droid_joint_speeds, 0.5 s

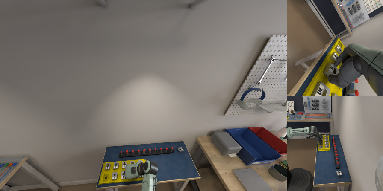R joints 13 -10 111 41 -91 -106, 439 55 29, 34 1 -94, 0 100 1, 18, tips 20 31 148, 20 81 150, 8 54 76, -13 52 67. Torso joints 788. Base. Head -5 31. Camera 120 -7 921, 85 -7 -52, -8 -100 0

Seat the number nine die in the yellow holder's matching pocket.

[0.00, 0.00, -0.06, 0.00, 0.05, -0.04, 0.98, 0.000, 0.000, 0.000, 0.000, 0.000, 0.000, 0.000, 0.000, 0.000, 0.000, 0.000, 0.000, 0.000, 0.000, 0.000, 0.000, 0.00, 0.00]
